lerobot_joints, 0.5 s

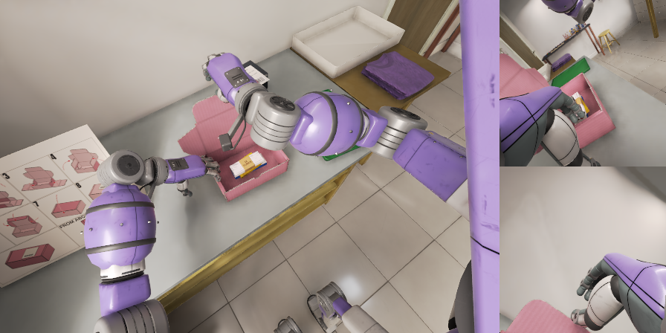R joints 88 25 -58 111 -7 -82 63, 642 -49 1104, 71 -3 -70, 70 -3 71, 23, tips 15 28 124, 21 66 125, 4 66 125, -13 66 122. L joints 79 26 -38 73 86 -87 -64, 551 88 893, -1 -10 -99, 6 99 -11, 73, tips 15 -3 124, 21 -91 126, 4 -91 126, -13 -91 122. Torso joints 418. Base. Camera 243 101 1453, 44 -24 -87, -56 -83 -6
{"right_j1.pos": 88.3, "right_j2.pos": 25.0, "right_j3.pos": -58.2, "right_j4.pos": 111.3, "right_j5.pos": -6.8, "right_j6.pos": -81.7, "right_j7.pos": 62.7, "right_grip.pos": 24, "right_thumb_x.pos": 14.7, "right_thumb_y.pos": 27.8, "right_thumb_z.pos": 124.3, "right_index_x.pos": 20.8, "right_index_y.pos": 65.8, "right_index_z.pos": 125.5, "right_middle_x.pos": 3.9, "right_middle_y.pos": 65.7, "right_middle_z.pos": 125.0, "right_ring_x.pos": -12.8, "right_ring_y.pos": 66.3, "right_ring_z.pos": 121.7, "left_j1.pos": 78.7, "left_j2.pos": 25.8, "left_j3.pos": -38.5, "left_j4.pos": 73.0, "left_j5.pos": 85.9, "left_j6.pos": -87.2, "left_j7.pos": -63.8, "left_grip.pos": 76, "left_thumb_x.pos": 14.8, "left_thumb_y.pos": -2.9, "left_thumb_z.pos": 124.5, "left_index_x.pos": 21.3, "left_index_y.pos": -90.8, "left_index_z.pos": 125.8, "left_middle_x.pos": 3.6, "left_middle_y.pos": -90.8, "left_middle_z.pos": 125.8, "left_ring_x.pos": -12.6, "left_ring_y.pos": -90.8, "left_ring_z.pos": 121.6, "t1.pos": 418.3, "forward.pos": 0.0, "left.pos": 0.0, "turn_left.pos": 0.0}

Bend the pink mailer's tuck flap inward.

{"right_j1.pos": 84.8, "right_j2.pos": 25.5, "right_j3.pos": -59.3, "right_j4.pos": 111.2, "right_j5.pos": -10.3, "right_j6.pos": -79.8, "right_j7.pos": 64.6, "right_grip.pos": 20, "right_thumb_x.pos": 14.7, "right_thumb_y.pos": 30.8, "right_thumb_z.pos": 124.3, "right_index_x.pos": 20.8, "right_index_y.pos": 62.8, "right_index_z.pos": 125.5, "right_middle_x.pos": 3.9, "right_middle_y.pos": 63.7, "right_middle_z.pos": 125.0, "right_ring_x.pos": -12.8, "right_ring_y.pos": 63.3, "right_ring_z.pos": 121.7, "left_j1.pos": 78.0, "left_j2.pos": 25.3, "left_j3.pos": -38.7, "left_j4.pos": 71.7, "left_j5.pos": 85.4, "left_j6.pos": -86.3, "left_j7.pos": -65.2, "left_grip.pos": 76, "left_thumb_x.pos": 15.0, "left_thumb_y.pos": -3.2, "left_thumb_z.pos": 124.4, "left_index_x.pos": 21.3, "left_index_y.pos": -90.4, "left_index_z.pos": 125.8, "left_middle_x.pos": 3.6, "left_middle_y.pos": -91.0, "left_middle_z.pos": 125.8, "left_ring_x.pos": -12.6, "left_ring_y.pos": -91.0, "left_ring_z.pos": 121.6, "t1.pos": 418.3, "forward.pos": 0.1, "left.pos": 0.1, "turn_left.pos": 0.0}
